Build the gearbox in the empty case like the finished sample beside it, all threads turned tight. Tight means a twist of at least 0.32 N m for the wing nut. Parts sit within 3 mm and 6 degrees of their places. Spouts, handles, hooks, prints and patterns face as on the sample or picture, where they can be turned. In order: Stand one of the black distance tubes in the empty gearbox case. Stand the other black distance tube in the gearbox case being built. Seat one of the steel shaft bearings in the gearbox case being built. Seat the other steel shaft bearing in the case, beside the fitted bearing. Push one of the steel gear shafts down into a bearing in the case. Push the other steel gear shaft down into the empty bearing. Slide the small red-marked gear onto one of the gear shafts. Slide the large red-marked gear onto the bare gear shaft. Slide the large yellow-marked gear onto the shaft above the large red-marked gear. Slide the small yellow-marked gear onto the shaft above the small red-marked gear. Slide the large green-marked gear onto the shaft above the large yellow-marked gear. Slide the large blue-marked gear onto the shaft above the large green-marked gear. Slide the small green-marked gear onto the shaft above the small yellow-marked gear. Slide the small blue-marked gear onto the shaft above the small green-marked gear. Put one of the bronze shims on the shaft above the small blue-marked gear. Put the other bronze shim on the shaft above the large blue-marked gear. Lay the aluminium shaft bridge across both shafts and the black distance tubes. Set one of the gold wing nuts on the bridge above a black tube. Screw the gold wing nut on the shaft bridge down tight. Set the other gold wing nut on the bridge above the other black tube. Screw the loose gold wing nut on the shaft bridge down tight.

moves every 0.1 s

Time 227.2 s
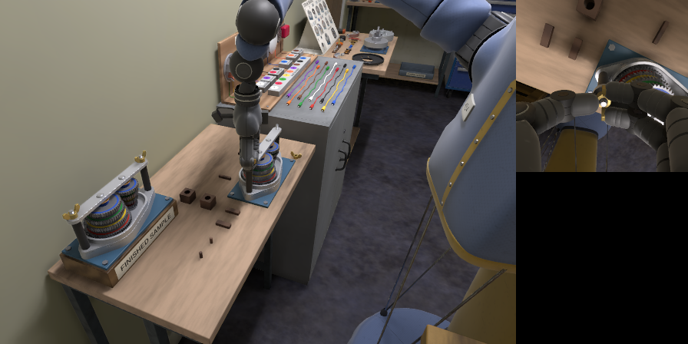C535 R494631449500600499513500599004t500485658i515511660m485512660e536506540

R500499499501549500500e498508503
R500499499501549500500
R501499499501549500500
R501499499501549500500e497510504
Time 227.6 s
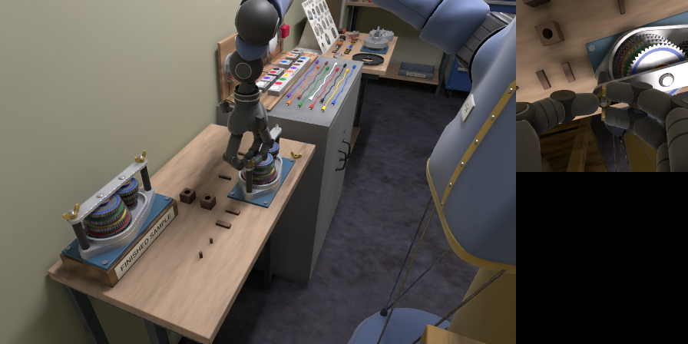C535 R494631449500600499575500566004t500485658i515511660m485512660e535510542

R501499499501549500500
R501499499501548500500
R501499499500548500500e498510503
R501499499500549500500
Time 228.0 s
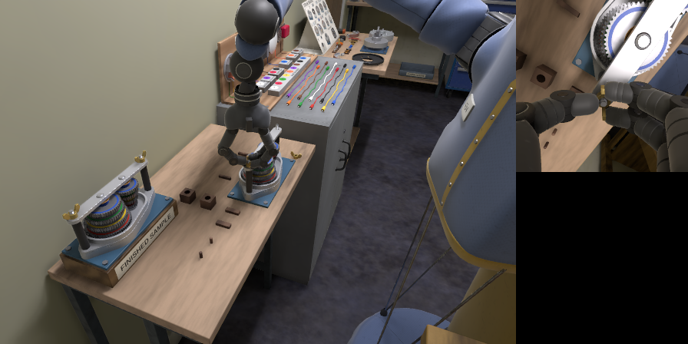C535 R494631449500600499600500509004t500485658i515510660m485513660e534513543

R501499499501550500500i500487492m500483490
R501499499501549499500e497509502
R501499499500547499500
R502499499500532499500
